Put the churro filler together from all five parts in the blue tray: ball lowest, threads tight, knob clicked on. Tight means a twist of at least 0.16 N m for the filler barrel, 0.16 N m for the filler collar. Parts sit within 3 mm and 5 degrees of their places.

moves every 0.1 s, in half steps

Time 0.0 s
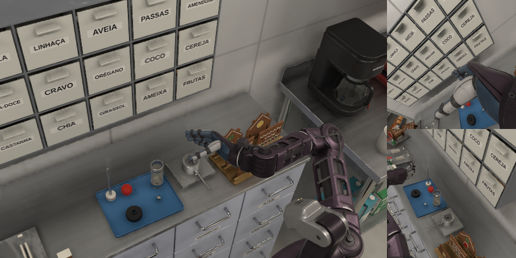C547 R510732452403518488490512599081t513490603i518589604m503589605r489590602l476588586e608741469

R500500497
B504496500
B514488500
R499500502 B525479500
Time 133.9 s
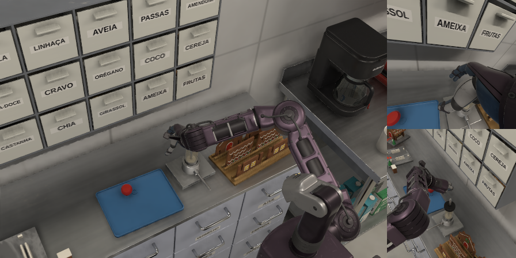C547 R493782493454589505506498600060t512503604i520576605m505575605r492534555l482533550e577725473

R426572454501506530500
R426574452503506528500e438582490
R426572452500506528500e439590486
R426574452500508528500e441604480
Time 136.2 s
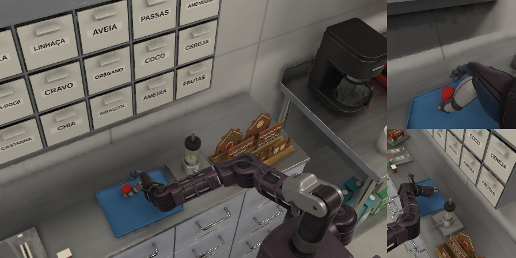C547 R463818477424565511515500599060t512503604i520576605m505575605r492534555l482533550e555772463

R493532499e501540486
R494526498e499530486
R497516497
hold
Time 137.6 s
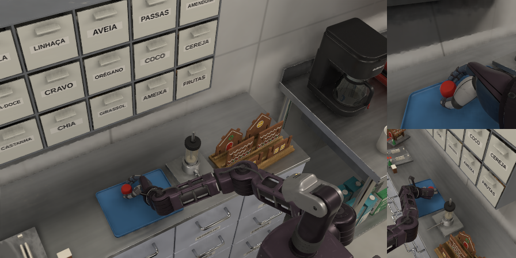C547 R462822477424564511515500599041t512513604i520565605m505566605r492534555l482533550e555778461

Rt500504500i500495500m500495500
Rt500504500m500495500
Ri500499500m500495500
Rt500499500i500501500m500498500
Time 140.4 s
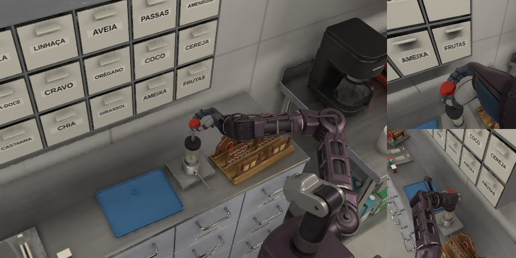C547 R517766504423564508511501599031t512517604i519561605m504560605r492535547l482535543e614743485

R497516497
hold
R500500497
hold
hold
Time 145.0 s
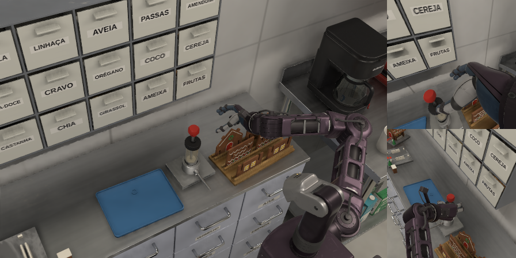C547 R535760503423564508511500599070t513498604i520580605m506581605r492533556l483533550e632742482

hold
hold
R498500496
hold
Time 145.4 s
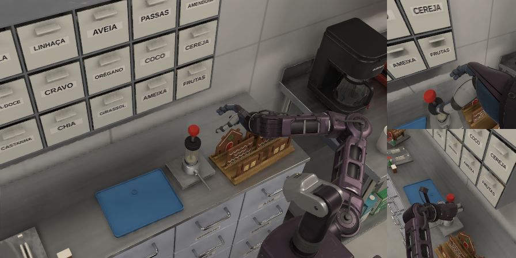C547 R535760503423564508511500599070t513498604i520580605m506581605r492533556l483533550e632742482

hold
hold
hold
hold
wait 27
done
